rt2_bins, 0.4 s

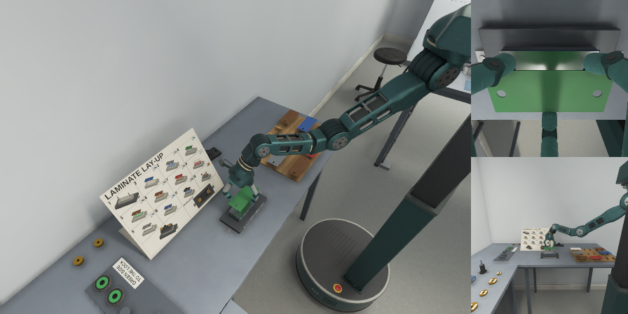R 363 531 95, 0 -1 -100, -31 -95 1, 77, tips 0 -46 152, 40 23 152, -42 24 153. Base. Camera -84 947 934, 52 -46 -72, -66 -75 -1

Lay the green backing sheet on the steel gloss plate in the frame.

0 128 128 125 127 132 126 148 128 128 128 128 128 128 128 128 128 128 128 128
